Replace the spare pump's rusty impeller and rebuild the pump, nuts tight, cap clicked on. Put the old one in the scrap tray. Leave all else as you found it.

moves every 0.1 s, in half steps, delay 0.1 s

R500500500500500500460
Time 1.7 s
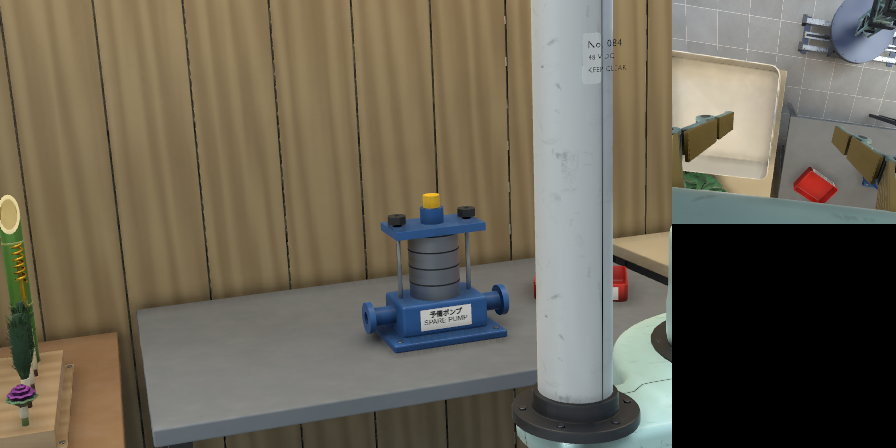C512 R683562599500600500403500476176e639400522

R486494504500504500460
R462486509500512500460
R430476515500522500500
R404470520500532500460
R387470523500536500460
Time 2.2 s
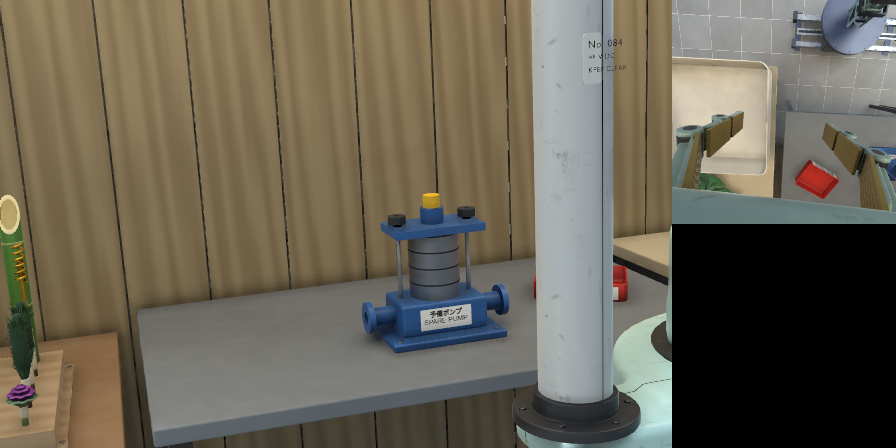C512 R673558601500600500401500488142e634397521

R381472524500538500460
R378476523499538503460
R377482526499538503460
R378484527499538503460
R377488526500538504467
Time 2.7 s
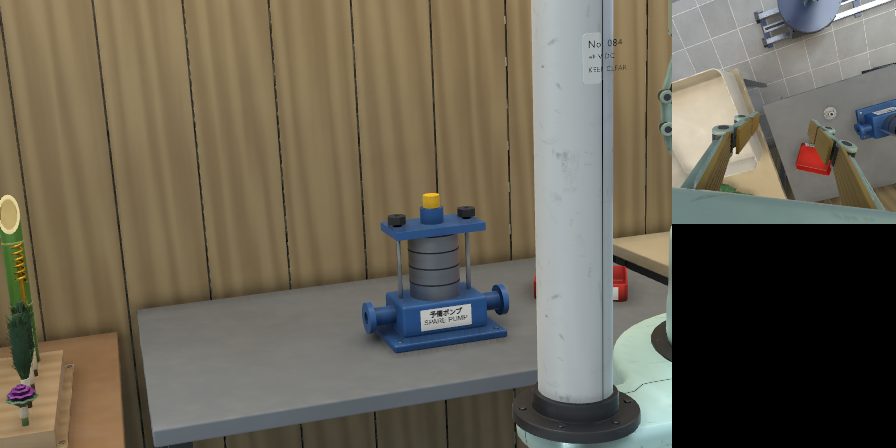C512 R639551609502600500404502527092e612391521

R377490524500538504500
R377494524500538504500
R376494526502538504500
R378496527502538504500
R376498526500538504500
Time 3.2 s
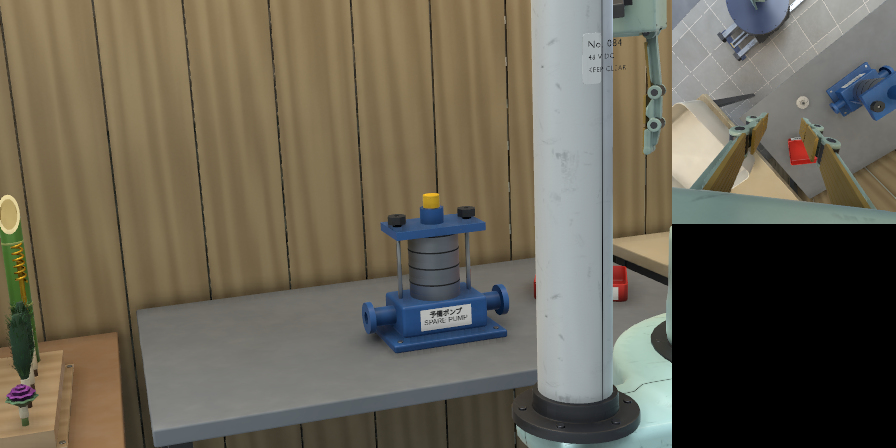C512 R606549615502600500419502559064e596391524

R376500526500538504500
R377502526502538504500
R377500526502538504500
R377502526502538504500
R376502526502538504500
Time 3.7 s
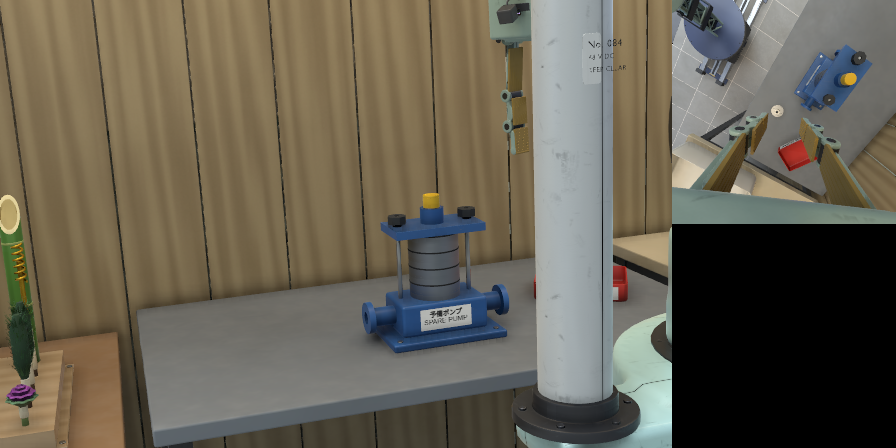C512 R577549621502600500442501581064e583393527

R375502525500538504500
R376502526500538504500
R388502525502534504500
R404500520502528504500
R432500516503518505500
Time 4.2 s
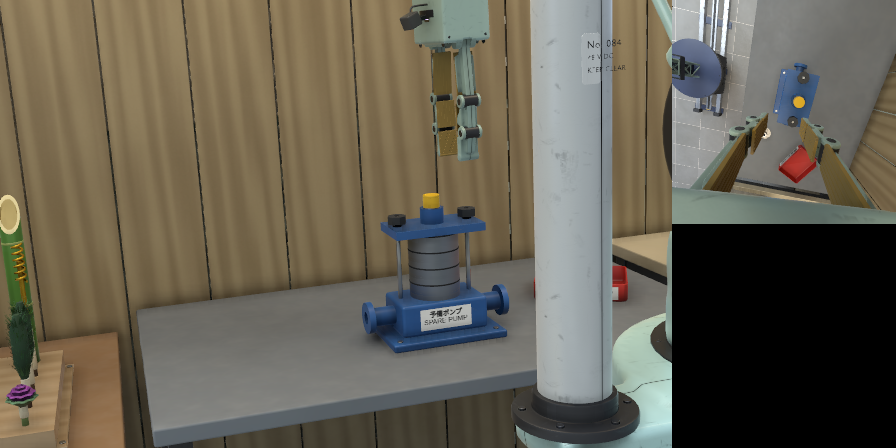C512 R546549628502600499472501596064e566399532

R463502510
R486502502
hold
hold
hold
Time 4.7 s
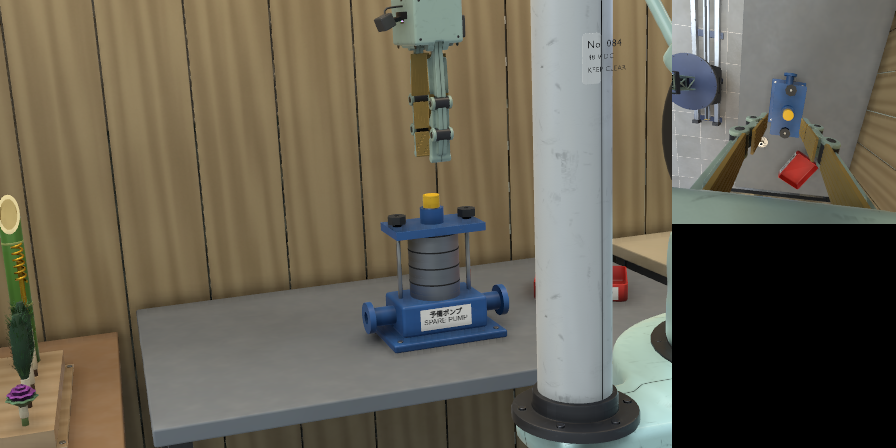C512 R539549630500600500477500597064e562400533

R501500502500500500500
hold
R500500500500500500484
R499516503
R497542508
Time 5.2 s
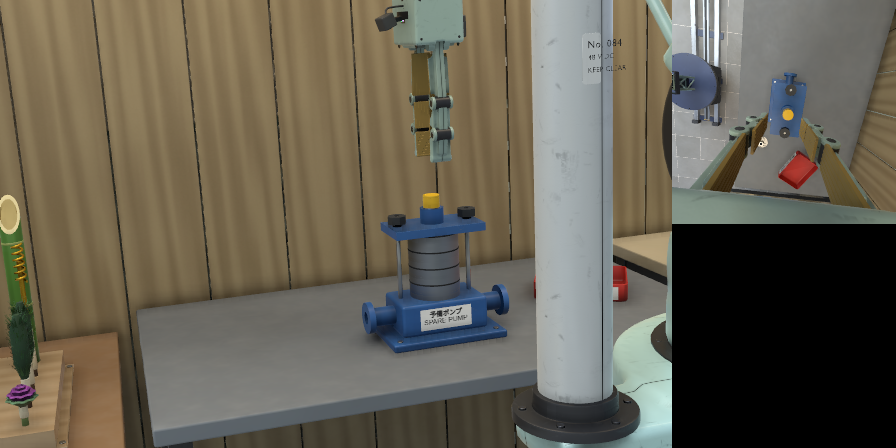C512 R539550630500600500477500597060e562401534

R494572511
R494586511
R494574507
R497550503
R500520500
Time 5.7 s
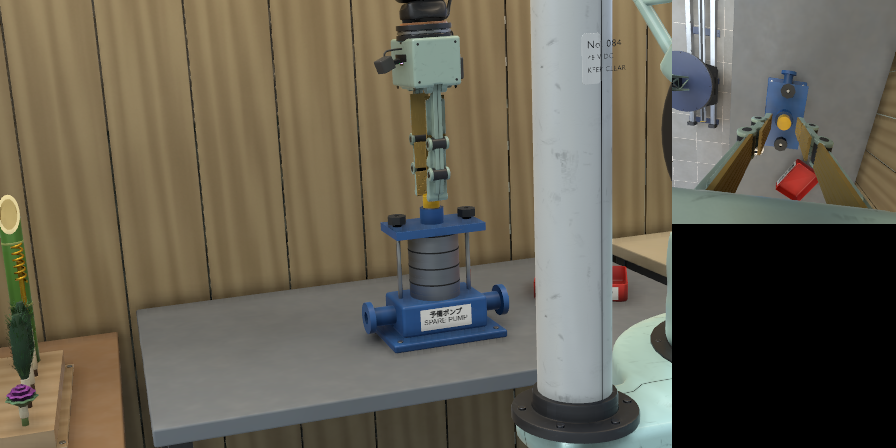C512 R537568632500600499477501597048e559410543

R500504500
hold
R500500500500500500469
hold
hold
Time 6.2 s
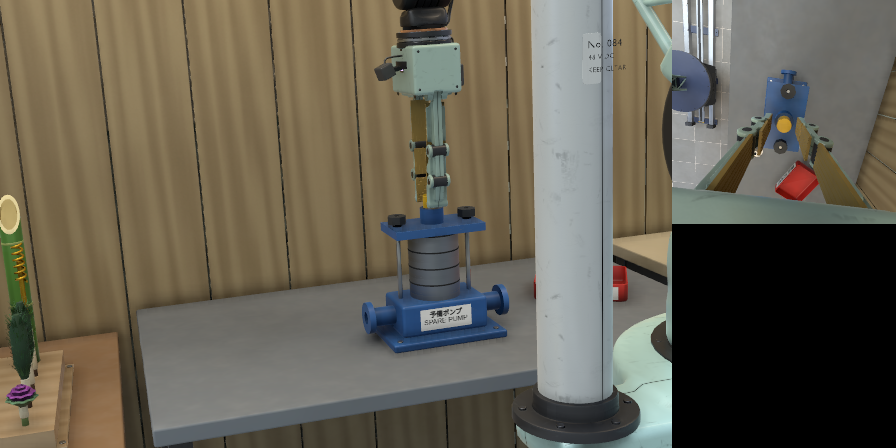C512 R538569632500600500477500597047e559410543

hold
hold
hold
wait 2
R500492500
R500488500
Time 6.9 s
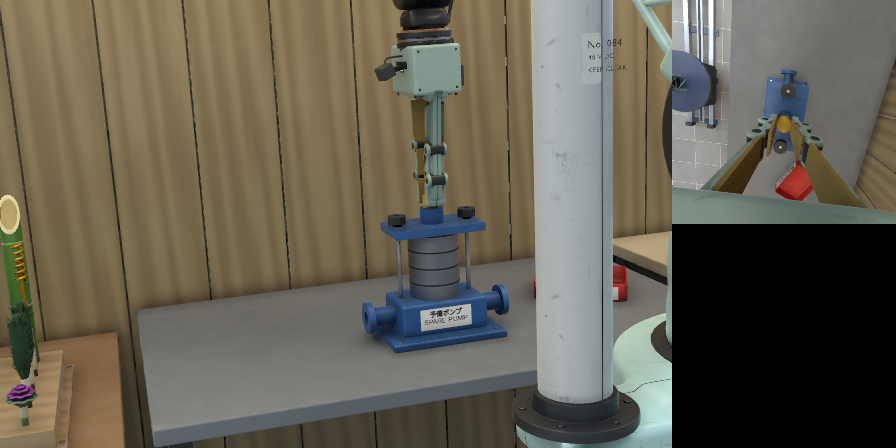C512 R538569632500600500477500597027e559410543

R500484500
R500482500
hold
R500494500
hold
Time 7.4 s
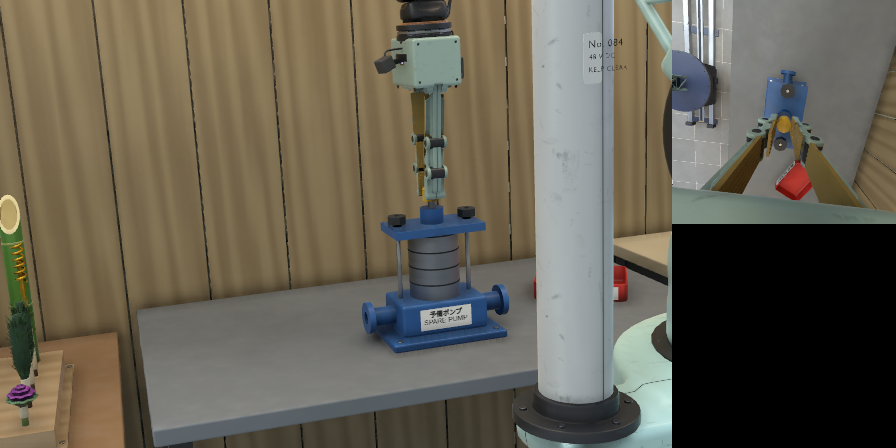C512 R538566632500600500477500597027e560409542

hold
R502482495500502500500
R504466485500506500500
R511460453500512500500
R519474423500518500500
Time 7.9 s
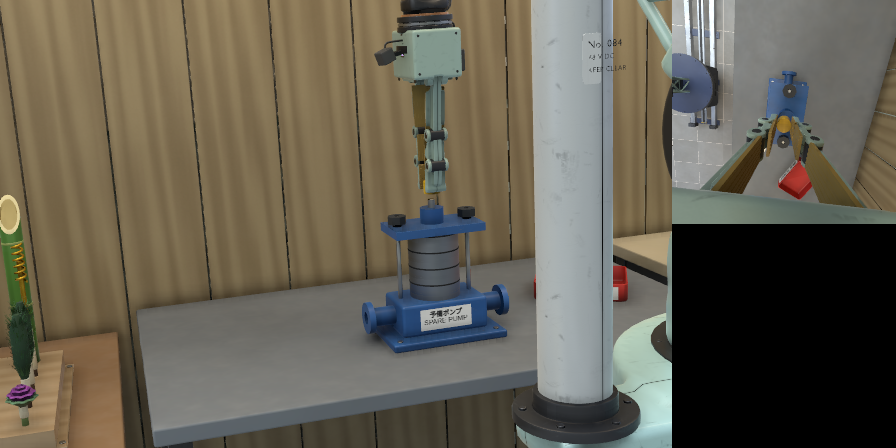C512 R539561628500600500481500598027e561404537

R526492400498520501500
R527514397497522499500
R524554408496524500500
R519584423496524500500
R515610442496526500500
